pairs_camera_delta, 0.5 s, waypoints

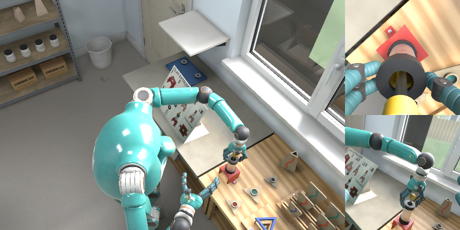R 118 271 1352, 38 -67 64, 89 9 -44, 126, tips 0 -75 146, 12 74 147, -12 74 147. L 330 237 1717, -2 63 77, 98 15 -10, 49, tips 0 33 145, 12 -33 146, -12 -33 146. Base. Camera 1665, 1 -63 -78

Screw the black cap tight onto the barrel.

R: position x=+0 y=+0 z=+0 | L: position x=-2 y=+2 z=-3 rotation rx=-0.5 ry=+39.6 rz=+48.9 grip=-15 thumb thumb_x=+0 thumb_y=-29 thumb_z=-10 index index_x=+0 index_y=+23 index_z=-6 middle middle_x=+0 middle_y=+23 middle_z=-6 | base forward=+0 left=+0 turn_left=+0.0
